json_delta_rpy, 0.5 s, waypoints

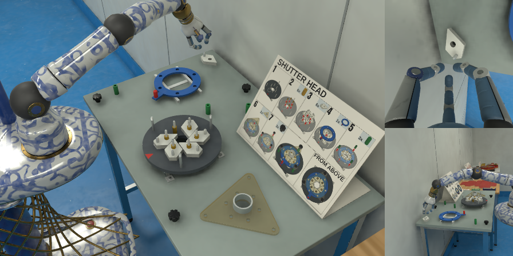R 701 385 87, 42 18 -89, -85 41 -32, 21, tips 0 -19 147, 16 9 146, -16 10 146. Base. Camera 278 -1025 994, 18 70 -69, 96 -29 -4

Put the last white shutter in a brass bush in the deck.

{"arm": {"position": {"x": 5.2, "y": -3.1, "z": -34.0}, "rotation": {"roll": 0.0, "pitch": 0.0, "yaw": 0.4}, "thumb": {"thumb_x": 0.0, "thumb_y": 0.6, "thumb_z": 0.0}, "index": {"index_x": -0.1, "index_y": 0.0, "index_z": 0.0}, "middle": {"middle_x": 0.0, "middle_y": 0.1, "middle_z": 0.0}}, "base": {"forward": 0.0, "left": -0.1, "turn_left": 0.0}}
